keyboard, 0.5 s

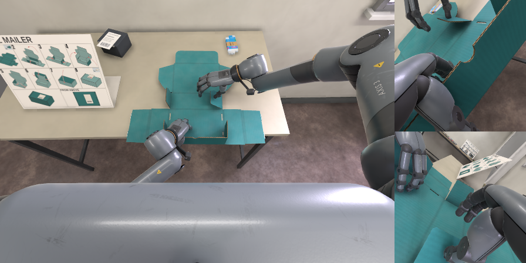R 49 612 462, -33 94 1, -94 -33 0, 55, tips 17 11 123, 27 83 125, 6 83 125, -16 83 121. L -60 668 277, 0 100 3, -36 3 -93, 96, tips 18 8 122, 29 -106 124, 6 -107 125, -18 -107 121. Base. Head 0 65. Camera 1485, 0 91 42, 100 0 0

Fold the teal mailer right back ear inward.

R> d66 f2 s24 l13 thumb -1 -1 0
